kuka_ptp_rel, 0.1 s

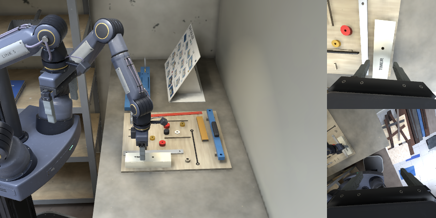R joints -19 8 3 64 -21 115 14, 381 -231 520, 0 0 -100, 0 -100 0, 110. L joints -7 43 1 103 -32 41 53, 461 145 76, -1 0 -100, 34 -94 0, 68. Torso joints 593. Base. Camera 934 -1013 1138, -26 78 -56, 95 32 0

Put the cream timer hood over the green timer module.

L: PTP_REL {A1 0.39, A2 1.16, A3 -0.16, A4 -0.31, A5 -0.60, A6 -0.90, A7 0.27}
